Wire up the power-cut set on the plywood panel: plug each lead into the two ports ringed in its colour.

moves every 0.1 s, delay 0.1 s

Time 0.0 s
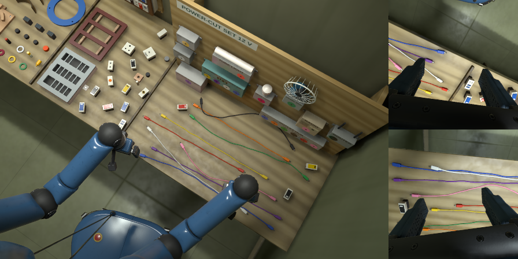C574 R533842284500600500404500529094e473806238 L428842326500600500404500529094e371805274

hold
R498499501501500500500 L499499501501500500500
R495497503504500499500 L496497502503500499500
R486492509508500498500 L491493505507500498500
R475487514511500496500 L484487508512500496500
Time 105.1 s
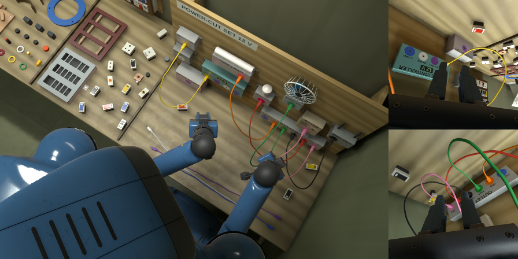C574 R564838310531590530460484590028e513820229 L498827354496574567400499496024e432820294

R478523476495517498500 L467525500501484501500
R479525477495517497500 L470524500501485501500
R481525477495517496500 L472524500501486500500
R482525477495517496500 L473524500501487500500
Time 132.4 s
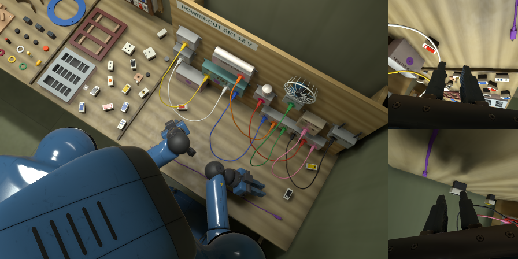C574 R564871288581551472511535593024e515820227 L471854353481584551415512449028e413819285

R516501479512514502500 L481516486501487506500
R515500478512514503500 L481517485501488506500
R514500478512513503500 L481519483500487505500
R513500476512512502500 L481519483500487505500
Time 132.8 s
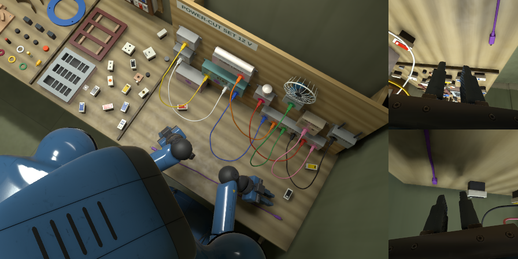C574 R571871279572560466530518594024e513819221 L462861347464580547426506433028e411819285

R512500477512512502500 L481518482500488505500
R510500477511512503500 L482518482500489505500
R507500481509509503500 L485515485500491504500
R505500488507506502500 L490510490500494502500
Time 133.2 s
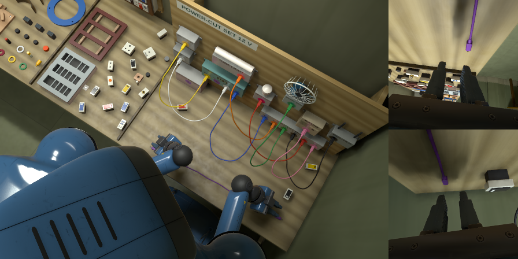C574 R576871268563569465546504589024e508818216 L454869339450577540438501421028e410819285

R503500493 L495506494499497501500
R501499498501501500500
L500500500
R500500500
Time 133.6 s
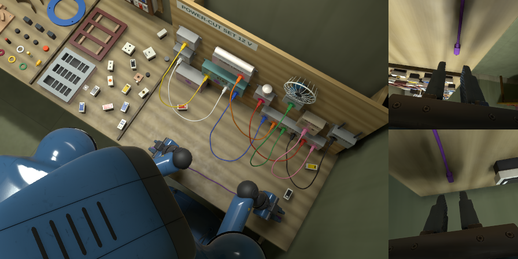C574 R577871266561571466549500587024e506818215 L452872337447576537442500419028e409819285

hold
R500503500 L500502500
R500507500 L499507500
R501513500 L499513500500501500500
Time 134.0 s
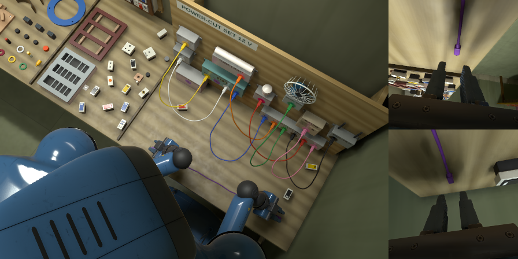C574 R577873266561571465549500587024e506818215 L452873337447577537442500419028e409819285

R501519500500501500500 L500519499
R500519499 L500519499500501500500
R500515499 L500515500
R500509500 L500509500
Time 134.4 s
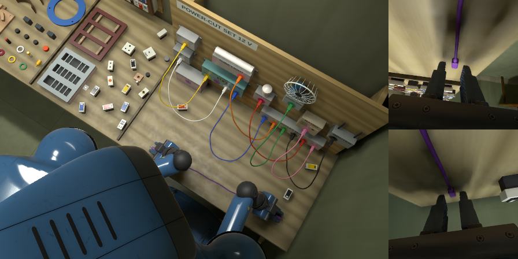C574 R577881266561571465550500587024e507818217 L452881337448576538441499420028e410819286

hold
hold
R500500500500500500476 L500499500500500500472
hold
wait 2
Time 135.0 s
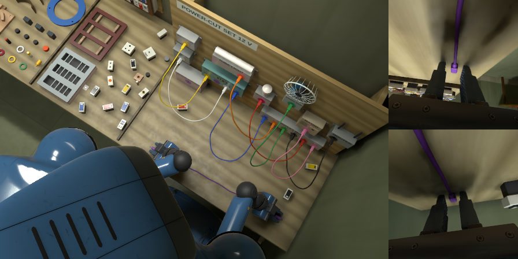C574 R577882266561571465550500587024e507818217 L452881337448576538441499420028e410819286

hold
hold
hold
hold
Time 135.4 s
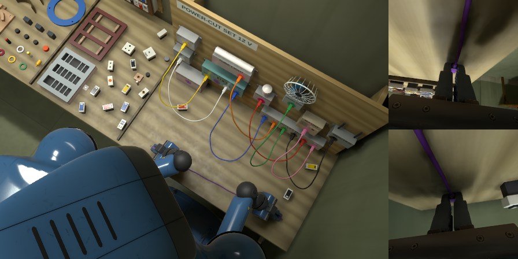C574 R577882266561571465550500587010e507818217 L452881337448576538441499420010e410819286

R500498500 L500499500
R500493500 L500493500
R499487501500499500500 L499487500501501499500
R492485507500493500500 L497483498502503498500
R483486516499487500500 L494481497503506498500
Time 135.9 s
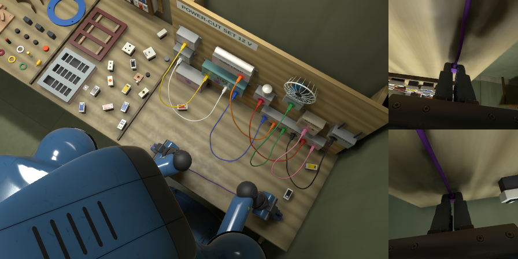C574 R577878267562571466548500587010e507818215 L452877337449577539440501420010e407818285

R474487527499485501500 L492481498504508498500
R467489535499485502500 L490484501506508499500
R465490539499485502500 L491488507507507501500
R466489541500486502500 L493491511507507501500
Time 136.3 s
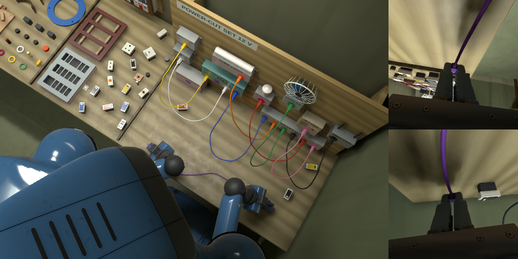C574 R564872279567571479527502596010e513818214 L448870337456574550431508428010e398816283

R468487542500487503500 L495495516506507501500
R468485542499487503500 L497497520506508501500
R469484542499487503500 L499500525506508501500
R470482542500487502500 L501502529505509500500
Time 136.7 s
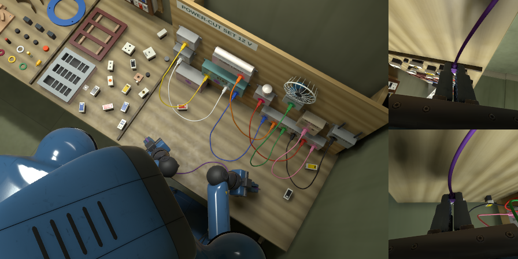C574 R550866297567574493507504600010e516820224 L446868345461569561423513437010e396815280

R471480542500486502500 L503504533504510499500
R472479542500486502500 L506505536503510498500
R473478542500486501500 L510507539502511496500
R474477542501486501500 L512508542501512495500
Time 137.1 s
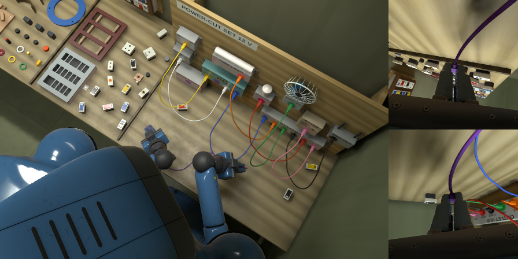C574 R539859314566575505489504599010e516820233 L448870357470566569416517448010e399815276

R475477542502485501500 L515509542499513493500
R475478542502485501500 L517508542497514491500
R476481540501485500500 L518507538497514489500
R478483538502486499500 L519505534496514488500
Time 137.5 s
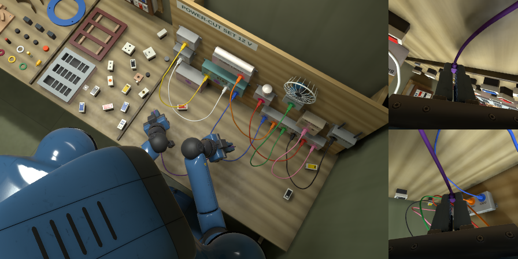C574 R527848335562576522464502593010e511819248 L455874378493570571410526466010e412818274

R480486535502487499500 L519503529496514488500
R481489532502488500500 L518502524496513488500
R482493529502489500500 L517500519496513487500
R484494528502489499500 L516499515496513487500
